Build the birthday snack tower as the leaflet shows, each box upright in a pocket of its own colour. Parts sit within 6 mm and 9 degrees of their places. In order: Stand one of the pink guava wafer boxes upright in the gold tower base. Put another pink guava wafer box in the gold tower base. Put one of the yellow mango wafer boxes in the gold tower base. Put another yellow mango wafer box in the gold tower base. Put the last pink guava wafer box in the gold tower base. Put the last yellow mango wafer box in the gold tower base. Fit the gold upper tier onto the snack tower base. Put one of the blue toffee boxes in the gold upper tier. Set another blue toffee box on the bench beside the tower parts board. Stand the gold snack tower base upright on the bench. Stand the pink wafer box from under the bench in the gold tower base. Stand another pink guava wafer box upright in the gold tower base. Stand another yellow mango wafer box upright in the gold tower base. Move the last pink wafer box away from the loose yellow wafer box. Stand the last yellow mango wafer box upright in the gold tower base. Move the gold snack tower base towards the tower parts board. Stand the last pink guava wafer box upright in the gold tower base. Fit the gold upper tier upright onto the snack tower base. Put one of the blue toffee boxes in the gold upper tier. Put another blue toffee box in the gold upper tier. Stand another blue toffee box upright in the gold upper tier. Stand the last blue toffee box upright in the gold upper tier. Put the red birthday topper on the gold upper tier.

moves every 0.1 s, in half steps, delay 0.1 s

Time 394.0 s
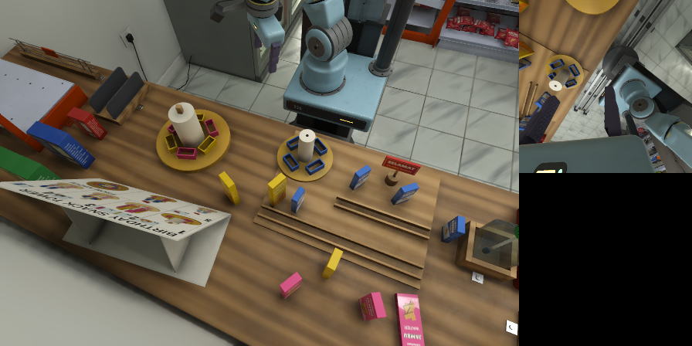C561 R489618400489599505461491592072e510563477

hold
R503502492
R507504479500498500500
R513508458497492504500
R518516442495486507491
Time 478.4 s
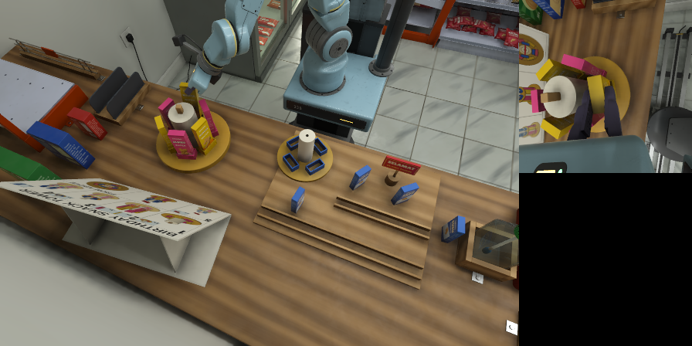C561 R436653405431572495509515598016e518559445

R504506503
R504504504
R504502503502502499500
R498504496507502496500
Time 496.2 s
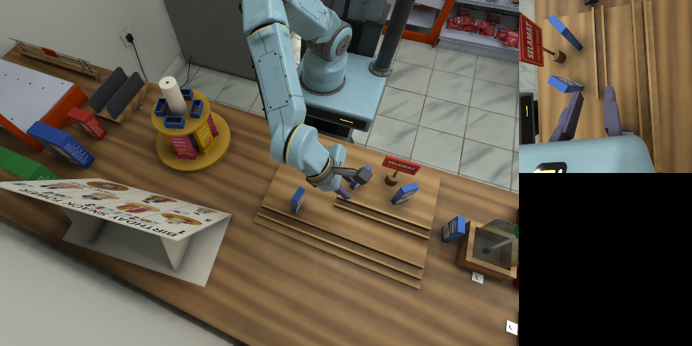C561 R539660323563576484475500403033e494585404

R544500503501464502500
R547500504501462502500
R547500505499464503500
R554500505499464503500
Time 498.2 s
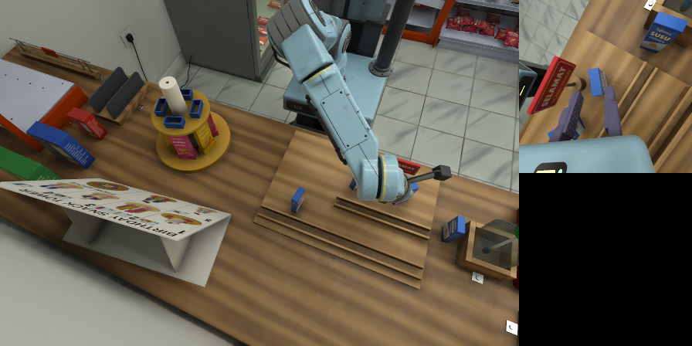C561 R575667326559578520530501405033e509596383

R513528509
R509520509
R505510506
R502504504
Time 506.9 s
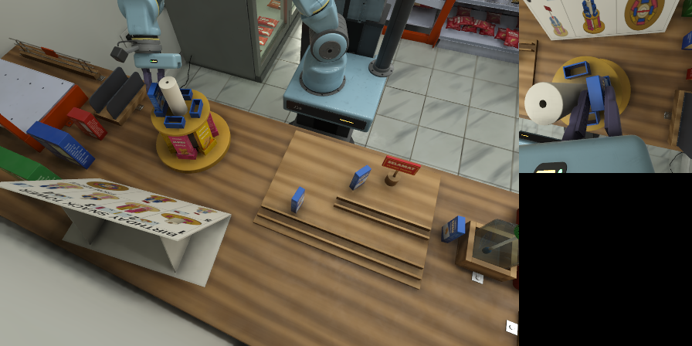C561 R420636386494578438401501511021e490569455

R504456522
R517460507
R534466488500498500500
R555472466500494500500
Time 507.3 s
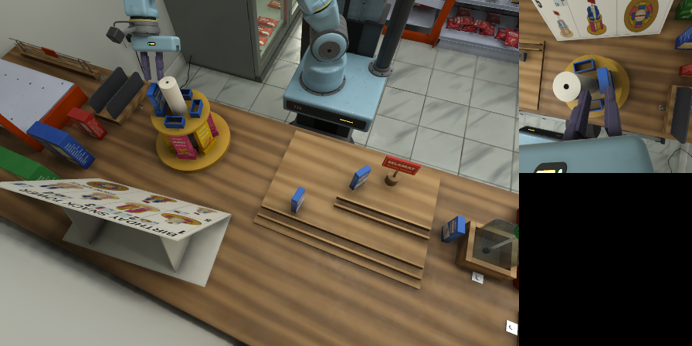C561 R422627389494578438401501511021e495567456

R572478451500492500537
R586486439500488500500
R593496436500482500500
R599512433500476496500e524492490
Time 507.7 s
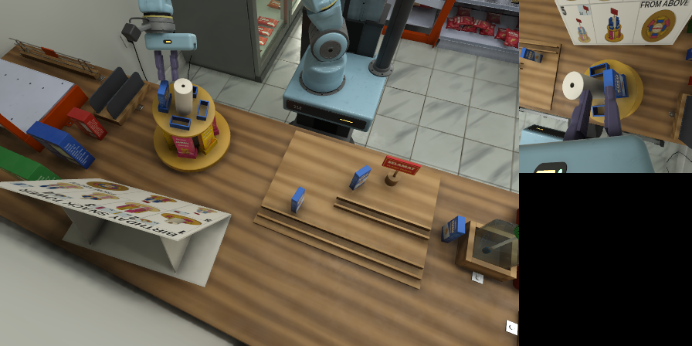C561 R436621380496577437400498504022e505562453

R600530432502474495500e513498491
R593536431503474496500e509500487
R597528439501474497500e508498485
R596532441503474496500
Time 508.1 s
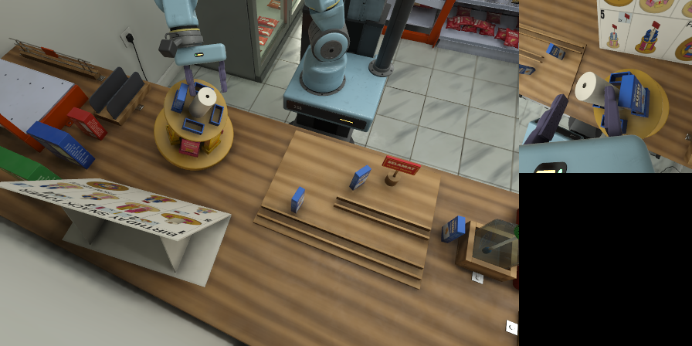C561 R456622367508577437401499486058e511561451

R594538447503474496500
R593546449503474496500
R590548451503474496500
R587548450504474498500
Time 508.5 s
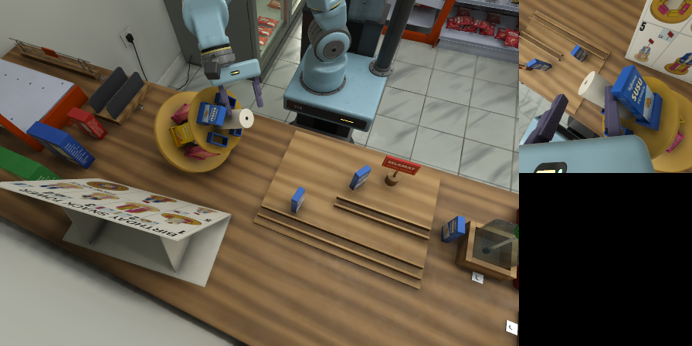C561 R477626355520576439405499468058e514560448

R584544454504476498500
R587538455502476499500e477510476
R591530455500474500500
R589526458500474500500
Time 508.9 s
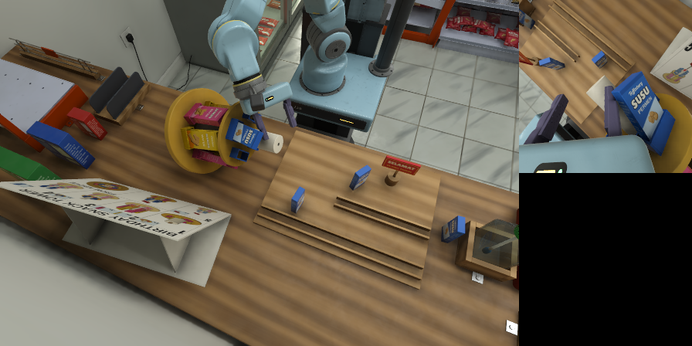C561 R496634345531577444413500451058e511562443

R590530457499474498500
R590530460499476498500
R590530460500476500500
R590528460500476500500
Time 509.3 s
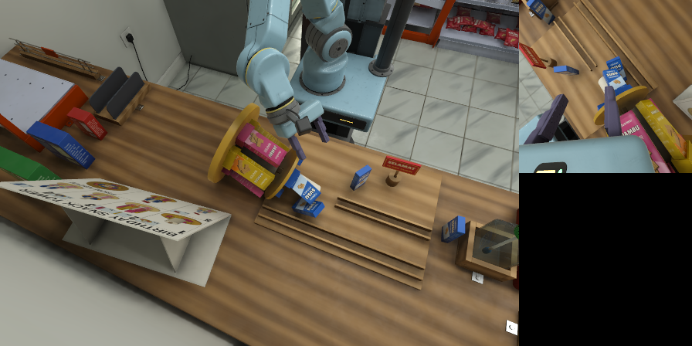C561 R515641336541577451424500435058e507565434

R590528460499476498500e484524445
R592528461499476498500e487526442
R590528462500476500500e496528437
R590526462500476500500
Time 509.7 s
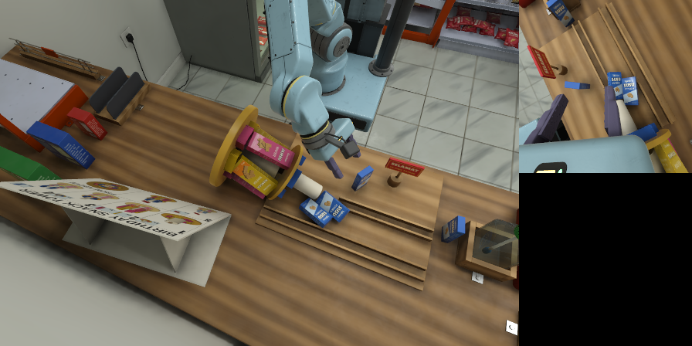C561 R535647327550576459437500423058e505569422

R590526462499478498500
R592526461499478498500
R589524463498476501500
R590522462500476500500
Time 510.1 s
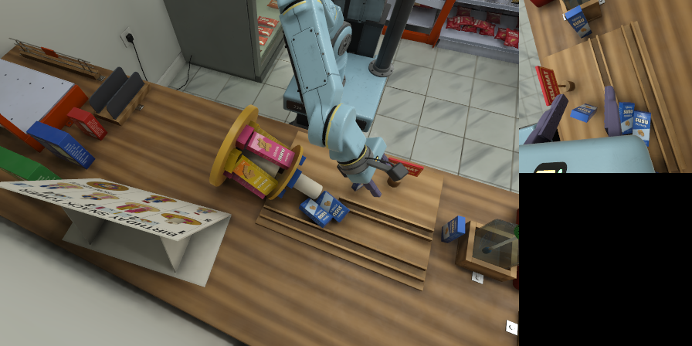C561 R555653319557576469451500413058e507576408

R592522461499478498500
R592522461499480498500e531542433
R593520463500484500500e540542436
R589518463500488500500
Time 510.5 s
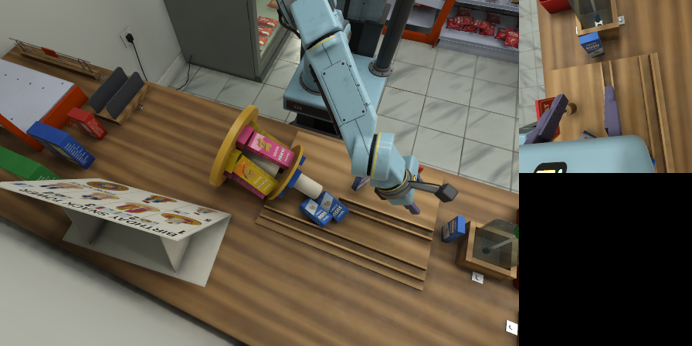C561 R575658310561576478466500406058e514584393

R580516467
R564512471499498498500
R547508479
R527504487
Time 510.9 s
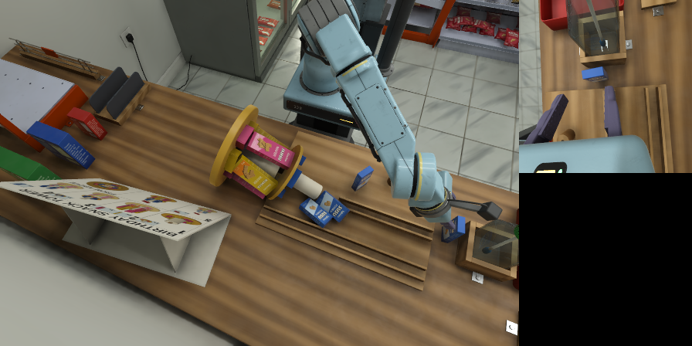C561 R591661304563576481470501405058e524592382

R514504493
hold
hold
hold
R506510499
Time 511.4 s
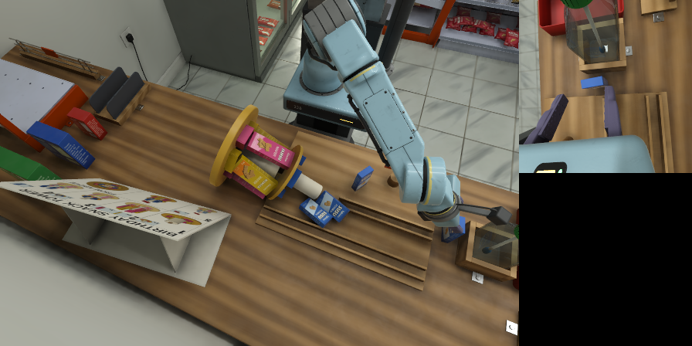C561 R594661302562576481470500405058e527593380

R512520496
R520530495
R524536495
R524540495
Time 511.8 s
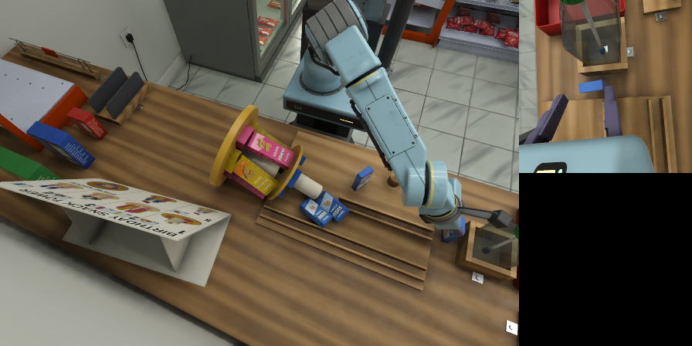C561 R596665302563576481470500405058e528595378

R522536496
R517528498
R513518500
R508510503
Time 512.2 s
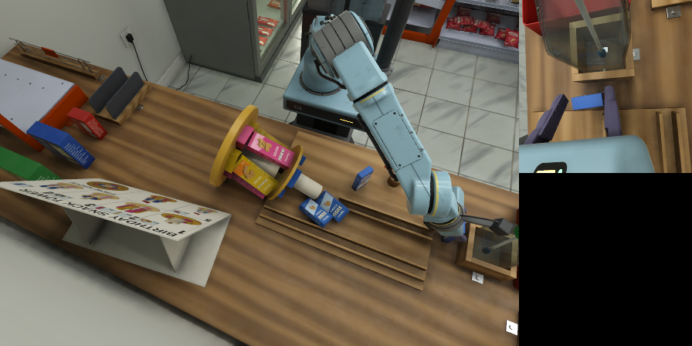C561 R601673301562576481470500405058e531600375

hold
R500502500
R500500500500500500460
R500500500500500500460
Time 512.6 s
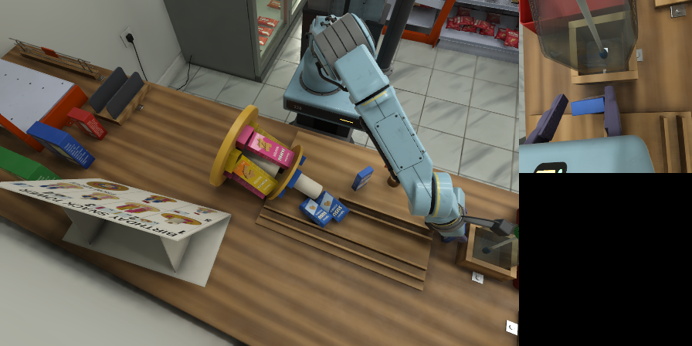C561 R602674301562576481470500405058e532600374

R500500500500500500460
R500500500500500500460
R500500500500500500490
R500500500498500501490
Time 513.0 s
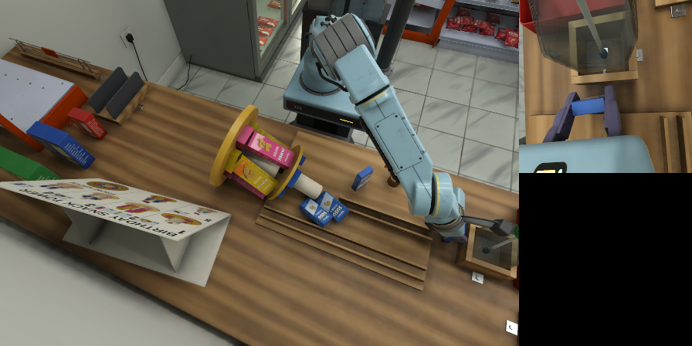C561 R602674301562576481470500405039e532600374

R500500500498500501490
hold
hold
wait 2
R500486500
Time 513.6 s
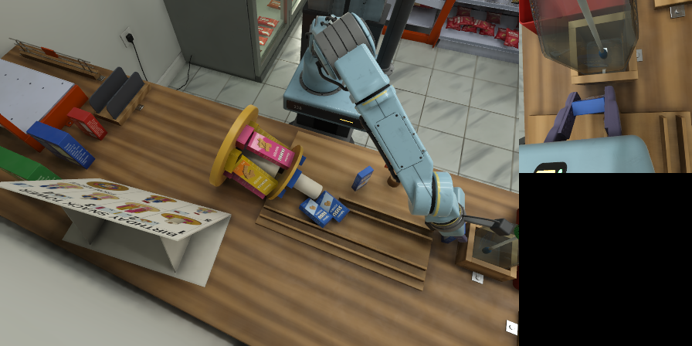C561 R602674301562576480470500405038e532600374

R498470501
R495456503
R485450505
R462448514e471470528
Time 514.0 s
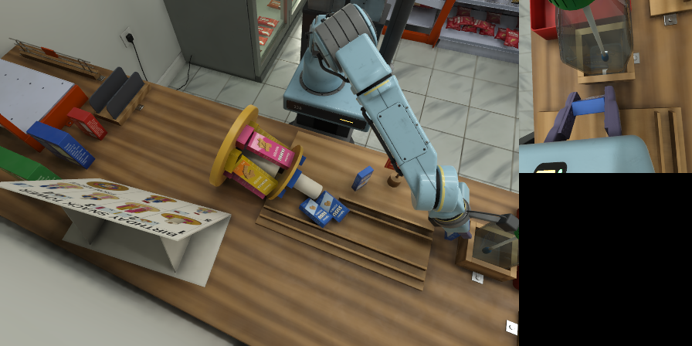C561 R601667301562576480470499405038e532597376

R441450525
R420456533
R416460537
R410462543501502502500
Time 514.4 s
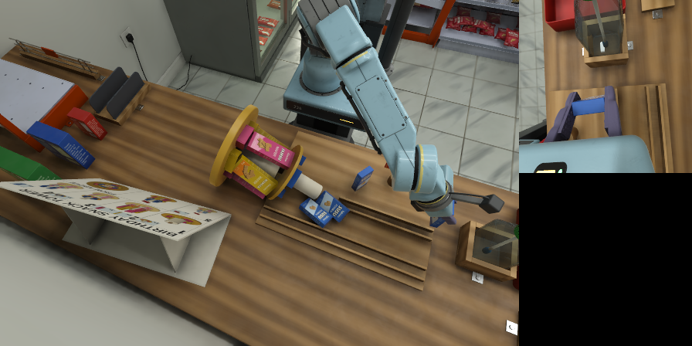C561 R587657307562576480470499405038e524589385

R412466544503506501500
R410468544501512497500
R408470544500516496500e451462571
R412472544500520496500e457464575
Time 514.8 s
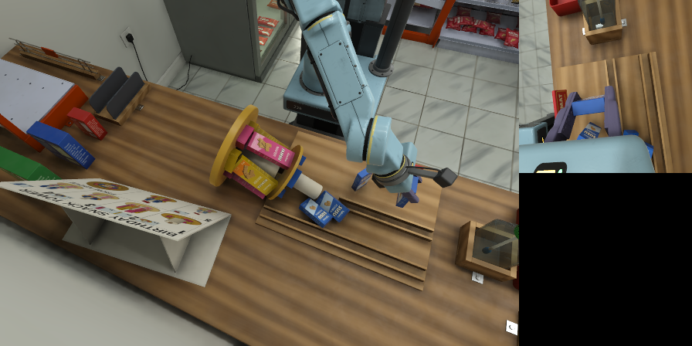C561 R568649316561575476463500407038e513580398

R412472544500524496500e466464580
R414472547499526494500
R416474546499526494500
R416474546497524495500
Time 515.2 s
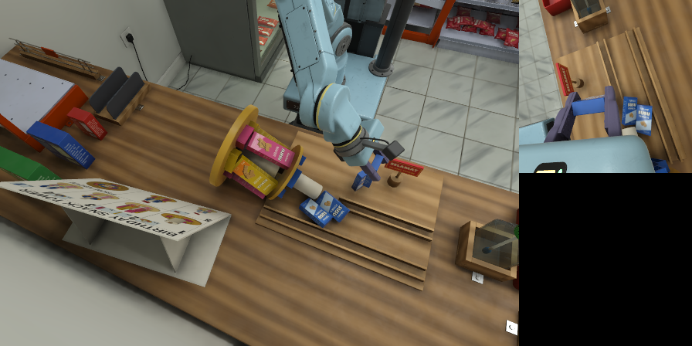C561 R548643327559572464447501415038e506572416

R417476548497524495500
R415476549497526495500
R413478550497526495500e505478573
R414478552496524493500
